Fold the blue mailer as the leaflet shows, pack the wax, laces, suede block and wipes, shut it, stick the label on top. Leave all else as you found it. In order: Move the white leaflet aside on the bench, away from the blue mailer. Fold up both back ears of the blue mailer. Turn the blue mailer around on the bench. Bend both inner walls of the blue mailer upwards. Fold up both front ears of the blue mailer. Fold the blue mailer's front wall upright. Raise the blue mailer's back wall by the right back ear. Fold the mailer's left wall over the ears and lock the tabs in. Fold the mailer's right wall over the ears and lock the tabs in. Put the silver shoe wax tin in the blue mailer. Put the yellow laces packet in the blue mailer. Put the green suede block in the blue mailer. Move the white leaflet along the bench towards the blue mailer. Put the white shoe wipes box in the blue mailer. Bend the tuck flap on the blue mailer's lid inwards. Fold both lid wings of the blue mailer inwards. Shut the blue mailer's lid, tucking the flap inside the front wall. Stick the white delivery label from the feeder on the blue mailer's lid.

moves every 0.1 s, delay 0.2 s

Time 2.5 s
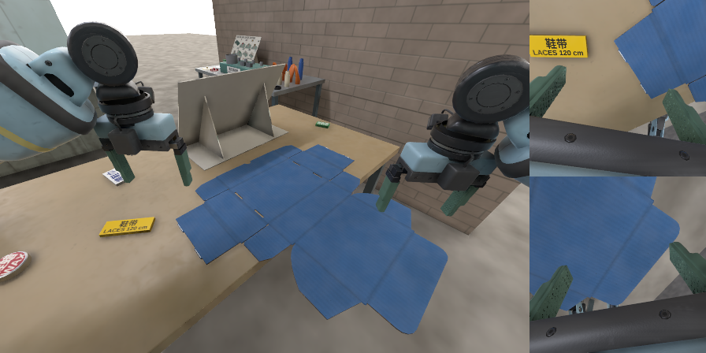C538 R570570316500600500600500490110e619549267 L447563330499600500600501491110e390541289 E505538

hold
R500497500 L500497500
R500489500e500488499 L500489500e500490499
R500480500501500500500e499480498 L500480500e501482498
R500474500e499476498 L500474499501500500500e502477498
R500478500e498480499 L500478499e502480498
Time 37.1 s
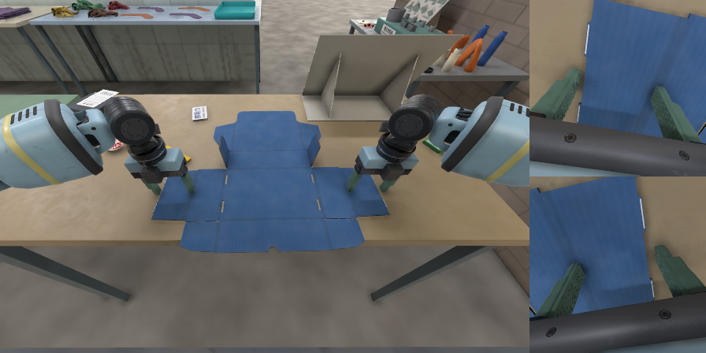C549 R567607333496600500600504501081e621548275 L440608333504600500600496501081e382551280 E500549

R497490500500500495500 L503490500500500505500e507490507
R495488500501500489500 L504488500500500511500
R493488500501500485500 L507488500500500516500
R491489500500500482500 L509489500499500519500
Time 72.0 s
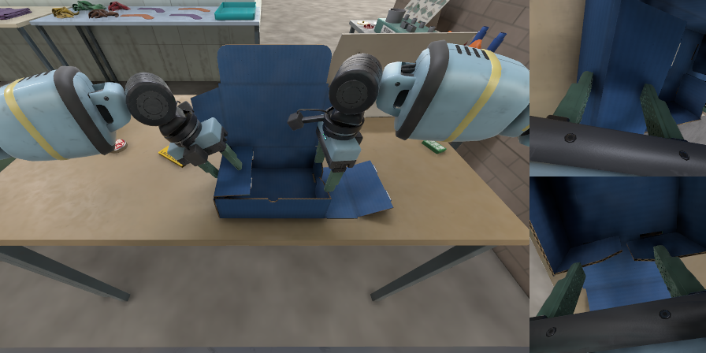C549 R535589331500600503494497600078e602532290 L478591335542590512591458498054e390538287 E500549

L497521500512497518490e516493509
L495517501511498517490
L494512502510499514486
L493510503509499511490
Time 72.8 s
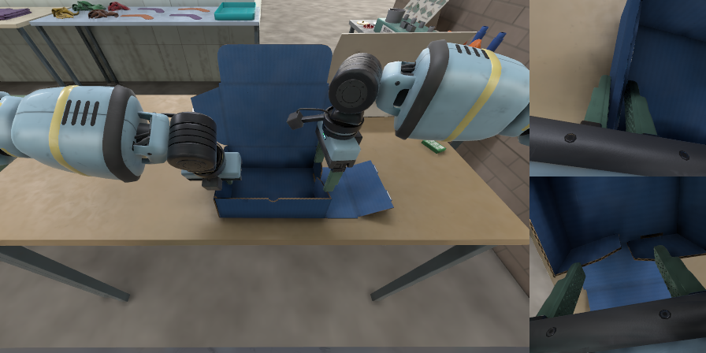C549 R535589331499600503494497600079e601532290 L474599335502590543600499498016e401530293 E500549

L497510503
R501513501 L497513503
R501509501 L498516503
R501504501 L498517503499500501490
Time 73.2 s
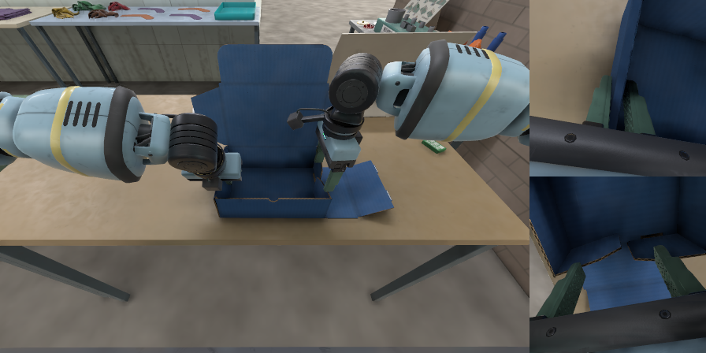C549 R535589331500600503494497600079e601532290 L474599335502590543600499498015e401531293 E500549

R501498501
R500494501 L499510501499500500497
R500493501 L499509501
hold
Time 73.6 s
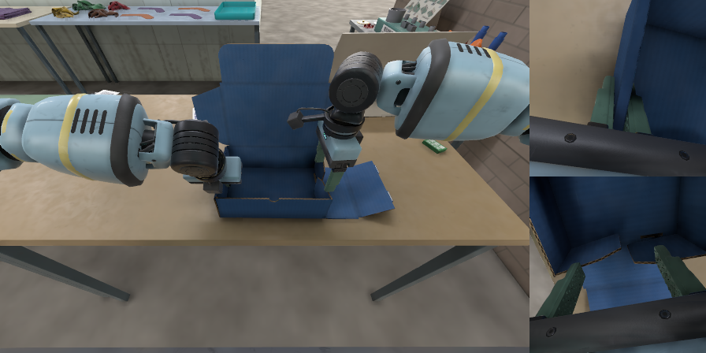C549 R535589330500600502494498600080e601531290 L473602335501590543600500498009e401532293 E500549

hold
hold
hold
hold
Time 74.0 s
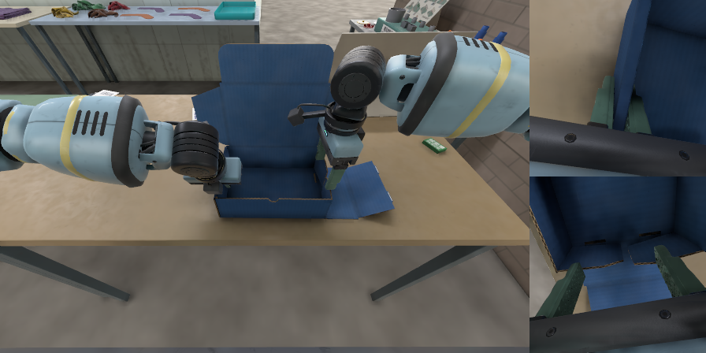C549 R535587330500600503494497600080e602530289 L473603335501590543600500498010e401532293 E500549

hold
R506487504498510501460e501491498 L499510501e499503500
R513476507496522501460e504485495 L499514501
R522480506497532501460 L500516500
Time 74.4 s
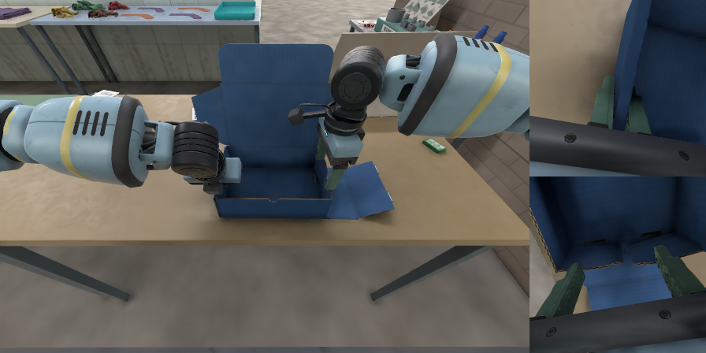C549 R535587330500600503494497600080e602530289 L473603335501590543600500498010e401532293 E500549

R528495503498538501460 L500516500
R530500503498540502460 L500517500
R530501502498541502464e521501486 L500520500
R531501503498541502500e520497485 L500521500
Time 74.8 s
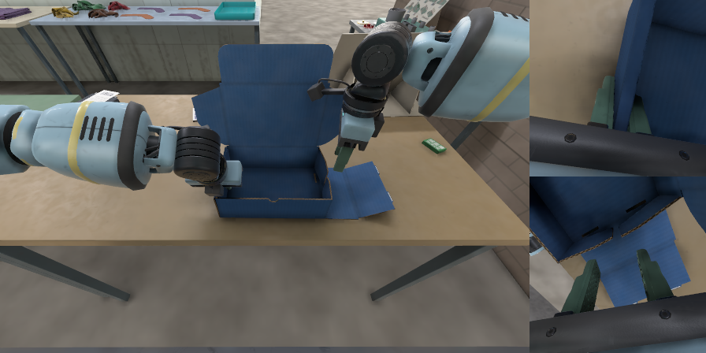C549 R543580332499600500536501593035e606527286 L473605336501590543600500498009e401534293 E500549

R532502503498541501500 L500522500
R538510503498540501500
R544518502498539501500 L500521501
R548527502499535502500
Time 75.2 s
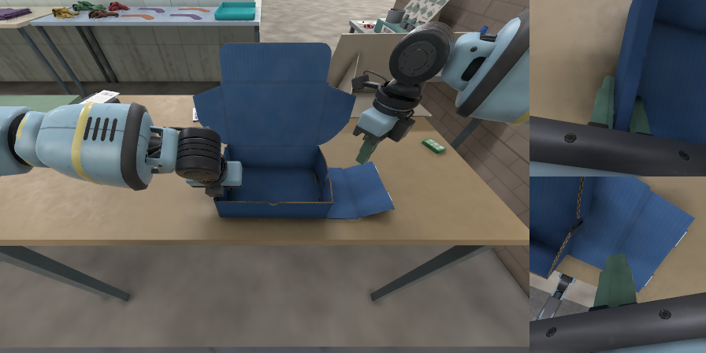C549 R557580333496600499583504555000e615527280 L473606336501591542600500498010e402535294 E500549

R546533502499529501500e524513478
R533535502499519500500
R517534502499509500500
R506533502500503500500
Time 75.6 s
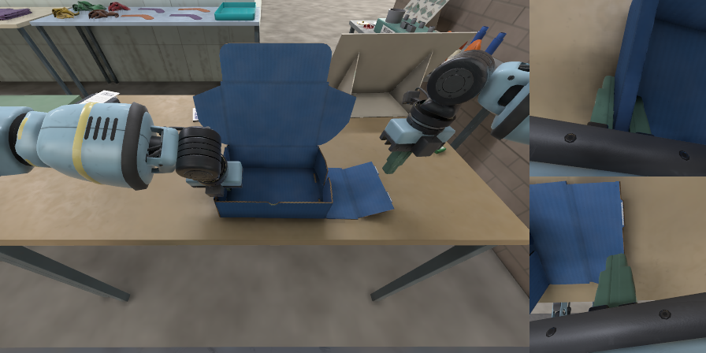C549 R576590333493600500600507507000e625532271 L473606336501591541600500498010e402535294 E500549

R502530501
R500519501
hold
hold
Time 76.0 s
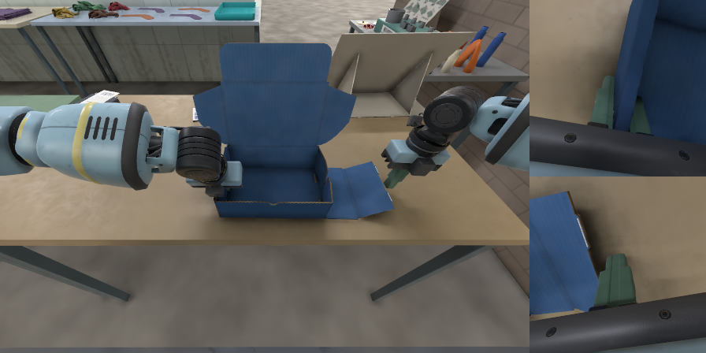C549 R580603333493600500600507498000e627538270 L473606336501591541600500498010e402535294 E500549

hold
hold
hold
R500501503
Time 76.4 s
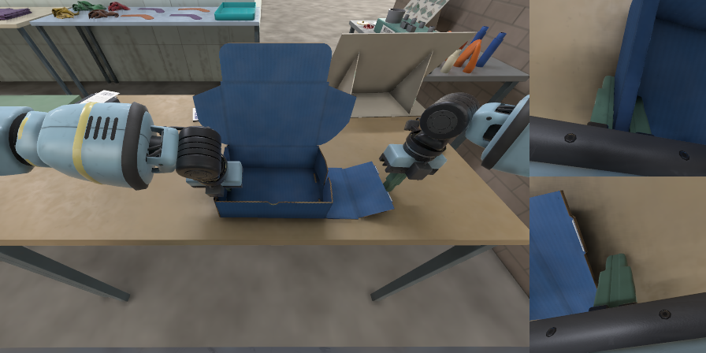C549 R580605332493600500600507498000e627538270 L473606336501591541600500498010e402535294 E500549

R500502504
hold
hold
hold
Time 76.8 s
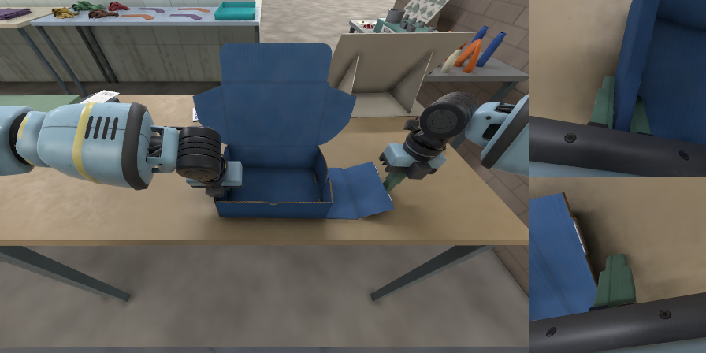C549 R580605333493600500600507498000e627538270 L473606336501591541600500498010e402535294 E500549

hold
L499522502
L499525502
hold
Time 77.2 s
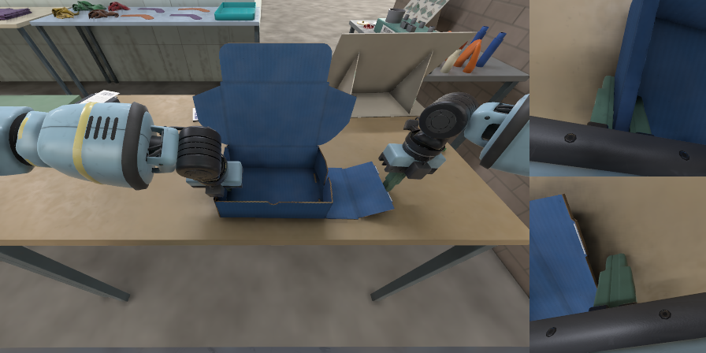C549 R580605333493600500600507498000e627538270 L473606336501591540600500498010e402535294 E500549

hold
hold
hold
hold
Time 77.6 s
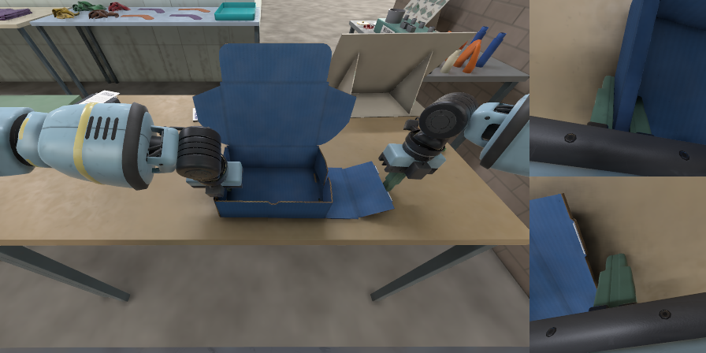C549 R580605333493600500600507498000e627539270 L473607336501592540600500498010e402535294 E500549

hold
hold
hold
R496501502500500501500 L499516502
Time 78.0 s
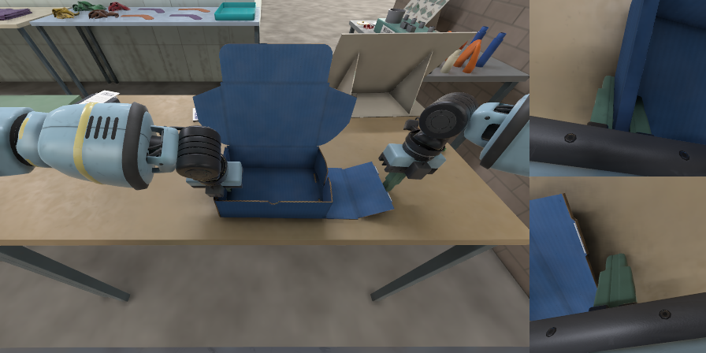C549 R580605333493600500600507498000e627539270 L473607336501592540600500498010e402535294 E500549

R492500502500500503500 L499509502e500502500
R491496502500500507500 L499507502
R492492501500500511500 L500507503
R490491500500500514500
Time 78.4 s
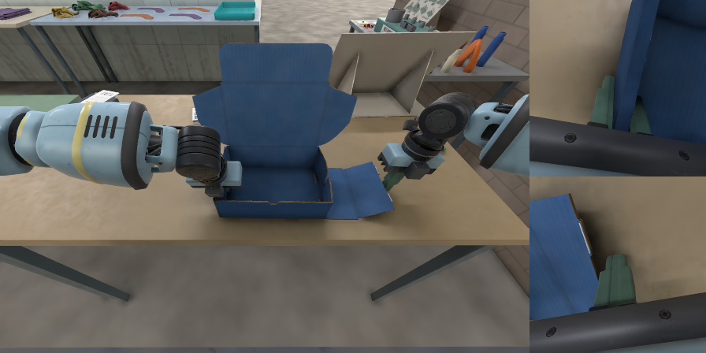C549 R578605333491600501600509498000e627539270 L473607335501592539600500498010e402534293 E500549

R485492501500500514500
R478494501499500512500e500500500
R473495501499500509500
R474492501500500506500
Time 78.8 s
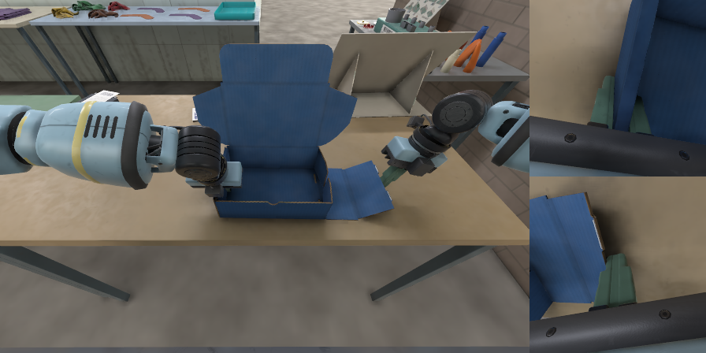C549 R574601333474596501596526498000e629540267 L473607335501592539600500498010e402534293 E500549

R476488501500500505500
R476483501500500502500
R474477501500499499524
R475477501500499494500
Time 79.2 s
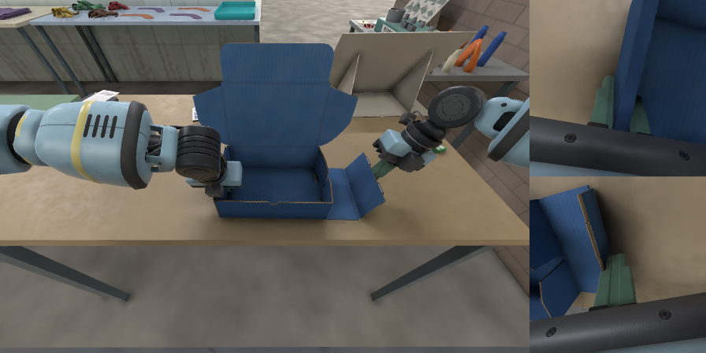C549 R564597333464593501593536498000e627539269 L473606335501592540600500497010e402534293 E500549

R476479502500500491540
R474483501500500491534e478481520
R472488501500500493540
R477495501500500500528
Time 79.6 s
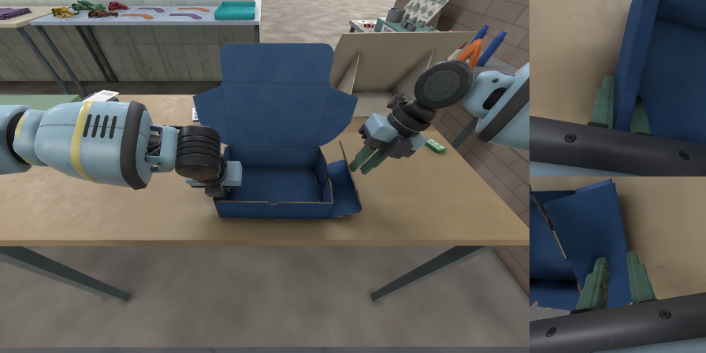C549 R554587333470595501595530498029e621534275 L473606335501592540600500497010e402534293 E500549

R482502501500500508518
R483508501500500515500
R480510501500500517491
R477509501502501514500
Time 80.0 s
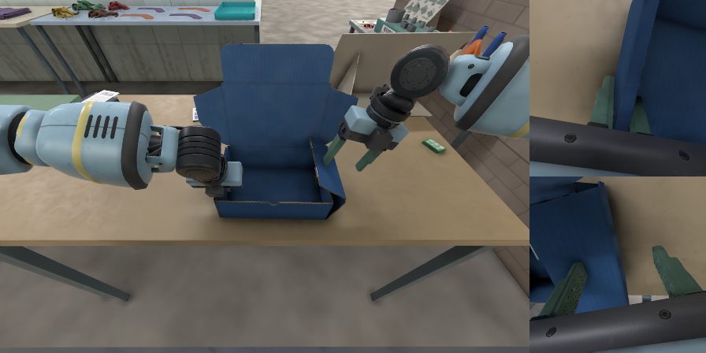C549 R544584333471596501596529498076e616532280 L473607335501592540600500497010e402534293 E500549

R476507501504502508487
R481508501505503502500e497501503
R487510501507503497493e496495503
R494514501509503491500
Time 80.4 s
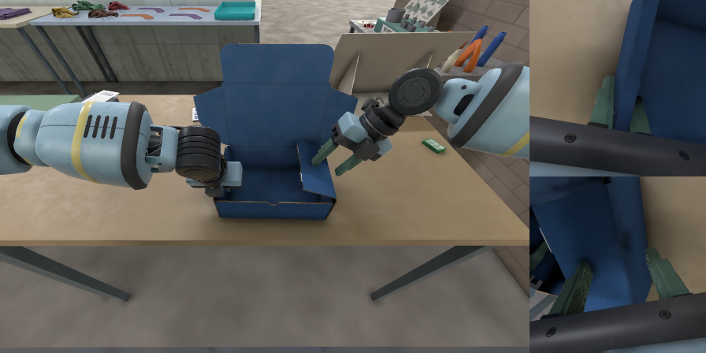C549 R535587334453588504588547498060e618538279 L473607335501592540600500497010e402534293 E500549

R500518501510504485485
R504520500510504482500
R503520500511503482490 L499508502
R505518501511503482490
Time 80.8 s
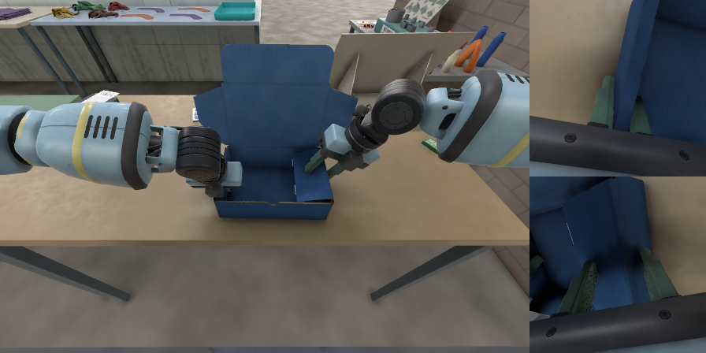C549 R532592334465592518593536498042e615535281 L473607335501592540600500497010e402534294 E500549

R506515501511502483484e485490510
R508510502510501485500e487491509
R508508502508501488490
R507507503504501493500
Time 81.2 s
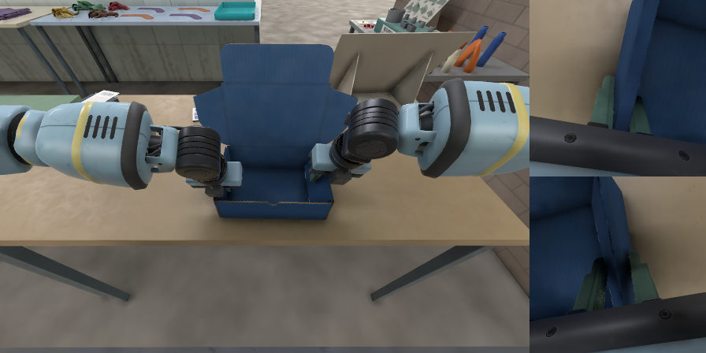C549 R535598334490593535599511498023e610531285 L473606335501592540600500497010e402534293 E500549

R505507503
R504509502
R504512502
R504514502
